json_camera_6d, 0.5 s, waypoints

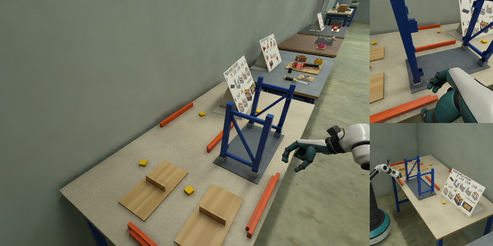R 396 152 768, -52 81 26, -29 -45 84, 41, tips 15 19 124, 24 75 125, 6 75 125, -10 41 66, -22 39 59. Base. Camera 679, 0 -83 -56
{"arm": {"position": [0.396, 0.152, 0.768], "rotation": [-0.802, -0.364, -0.473, -0.291, -0.452, 0.843], "gripper": 0.041, "thumb": [0.015, 0.019, 0.124], "index": [0.024, 0.075, 0.125], "middle": [0.006, 0.075, 0.125], "ring": [-0.010, 0.041, 0.066], "little": [-0.022, 0.039, 0.059]}, "base": [0.000, 0.000, 0.000]}

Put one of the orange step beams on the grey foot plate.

{"arm": {"position": [0.299, 0.221, 0.731], "rotation": [-0.532, -0.076, -0.843, -0.778, -0.348, 0.523], "gripper": 0.041, "thumb": [0.015, 0.019, 0.124], "index": [0.024, 0.075, 0.125], "middle": [0.006, 0.076, 0.125], "ring": [-0.010, 0.041, 0.065], "little": [-0.021, 0.039, 0.059]}, "base": [0.000, 0.000, 0.000]}
